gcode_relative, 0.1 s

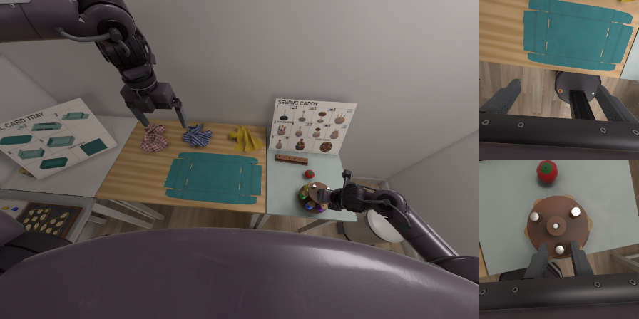R 357 -348 154, 33 -6 -94, -18 -98 0, 31. L 462 249 463, 0 0 -100, 0 -100 0, 110. Base. Camera 122 3 821, 52 3 -85, 5 -100 0

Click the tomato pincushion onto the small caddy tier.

T1 G91 G1 X15.8 Y-1.3 Z3.5 A0.0 B0.0 C2.9 S66.3
